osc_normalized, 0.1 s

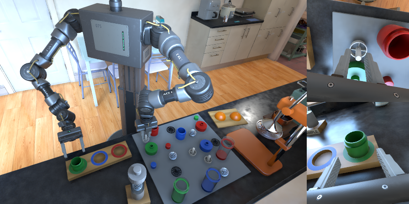R 587 11 55, 65 68 -35, 72 -69 0, 73. L 354 300 54, 0 0 -100, -64 77 0, 28. Base. Camera 945 514 835, -73 -22 -65, -34 94 5

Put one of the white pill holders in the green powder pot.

[0.000, 0.000, 0.000, 0.000, 0.000, 0.000, -0.33, 0.000, 0.000, 0.000, 0.000, 0.000, 0.000, 0.84, 0.000, 0.000, 0.000]
